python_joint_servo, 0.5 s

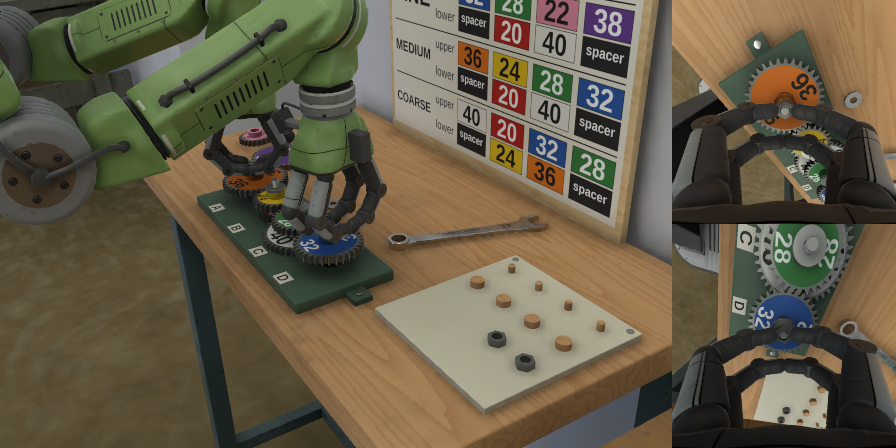R joints 1 -14 31 95 122 146 103, 422 -203 62, 0 0 -100, 95 30 1, 12, tips 18 -14 131, 18 14 131, -18 6 128, -18 -6 128. L joints -28 -17 47 77 128 136 -53, 407 23 61, 0 0 -100, 87 -50 0, 12, tips 18 14 130, 18 -14 131, -18 -6 127, -18 7 127. Torso joints 809. Base. Camera 92 -864 466, 39 79 -47, 88 -47 -7
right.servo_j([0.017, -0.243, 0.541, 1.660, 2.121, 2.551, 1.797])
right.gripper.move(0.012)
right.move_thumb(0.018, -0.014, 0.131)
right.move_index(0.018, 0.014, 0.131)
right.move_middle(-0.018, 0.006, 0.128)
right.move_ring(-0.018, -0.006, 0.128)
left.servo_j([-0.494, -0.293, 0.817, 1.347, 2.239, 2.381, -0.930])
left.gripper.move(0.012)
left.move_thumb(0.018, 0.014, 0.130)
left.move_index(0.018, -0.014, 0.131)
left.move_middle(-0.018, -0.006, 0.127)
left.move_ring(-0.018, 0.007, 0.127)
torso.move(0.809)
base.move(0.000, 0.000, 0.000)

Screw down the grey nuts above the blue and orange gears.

right.servo_j([0.009, -0.200, 0.384, 1.806, 2.040, 2.644, 2.680])
right.gripper.move(0.000)
right.move_thumb(0.018, -0.007, 0.128)
right.move_index(0.018, 0.002, 0.125)
right.move_middle(-0.018, 0.003, 0.126)
right.move_ring(-0.018, -0.003, 0.126)
left.servo_j([-0.454, -0.449, 1.023, 1.247, 2.306, 2.290, -2.121])
left.gripper.move(0.000)
left.move_thumb(0.018, 0.007, 0.127)
left.move_index(0.018, -0.002, 0.124)
left.move_middle(-0.018, -0.002, 0.125)
left.move_ring(-0.018, 0.003, 0.125)
